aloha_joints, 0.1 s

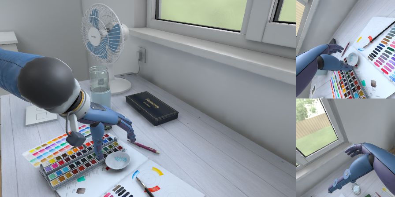R joints 110 46 -67 131 47 -99 148, 662 -104 469, 70 55 -45, 62 -79 0, 116, tips 15 -27 139, 23 111 142, 6 111 142, -11 111 137. L joints 87 52 -77 128 49 -98 76, 639 220 75, -6 14 -99, -99 -16 3, 83, tips 17 -39 146, 25 -134 133, 5 -139 139, -15 -148 125. Torso joints 226. Camera 516 -170 421, 50 75 -44, 84 -54 2
[1.512, 0.915, -1.351, 2.231, 0.859, -1.716, 1.326, 0.71, 0.017, -0.039, 0.146, 0.025, -0.134, 0.133, 0.005, -0.139, 0.139, -0.015, -0.148, 0.125, 1.923, 0.810, -1.167, 2.295, 0.813, -1.720, 2.581, 1.00, 0.015, -0.027, 0.139, 0.023, 0.111, 0.142, 0.006, 0.111, 0.142, -0.011, 0.111, 0.137, 0.226]

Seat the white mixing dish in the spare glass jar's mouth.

[1.503, 0.915, -1.355, 2.231, 0.849, -1.712, 1.329, 0.71, 0.017, -0.041, 0.146, 0.025, -0.133, 0.133, 0.005, -0.139, 0.139, -0.015, -0.148, 0.125, 1.923, 0.810, -1.167, 2.295, 0.813, -1.720, 2.581, 1.00, 0.015, -0.027, 0.139, 0.023, 0.111, 0.142, 0.006, 0.111, 0.142, -0.011, 0.111, 0.137, 0.226]
